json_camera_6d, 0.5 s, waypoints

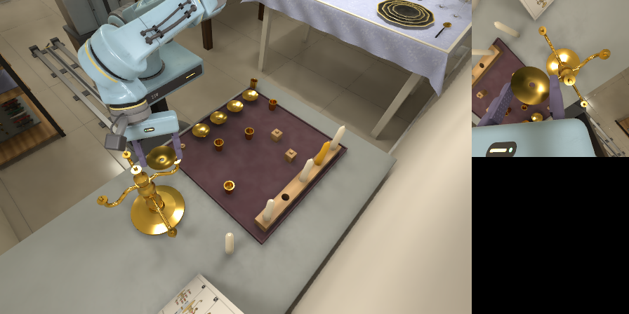R -181 5 513, 9 86 50, -96 21 -18, 59. Camera 684, 2 -58 -82
{"arm": {"position": [-0.181, 0.005, 0.513], "rotation": [0.257, 0.465, -0.847, -0.962, 0.209, -0.177], "gripper": 0.059}}

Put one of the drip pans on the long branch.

{"arm": {"position": [-0.176, 0.117, 0.530], "rotation": [0.292, 0.453, -0.842, -0.950, 0.241, -0.199], "gripper": 0.050}}
